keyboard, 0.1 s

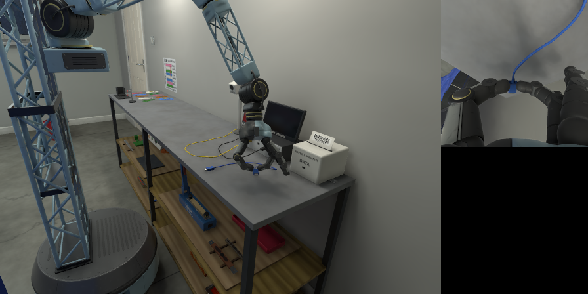R 137 412 784, 6 93 -36, 100 -7 -2, 11, tips 0 -21 157, 30 105 172, 0 13 160, -30 98 175. Camera 480, 1 38 92, 100 -2 0

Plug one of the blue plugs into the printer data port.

> d7 r2 w1 q7 x11 thumb 0 1 0 index 0 -2 1 middle 0 -1 0 ring 0 -2 1
